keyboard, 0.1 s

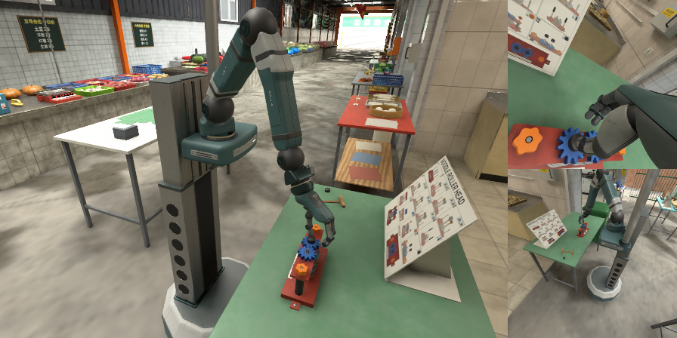R 185 518 629, -1 100 1, 61 2 -79, 32, tips 16 24 124, 24 72 125, 6 71 126. Base. Camera 652, 0 44 90, 100 -1 0

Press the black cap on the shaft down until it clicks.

> a3 f3 w4 thumb -1 -3 0
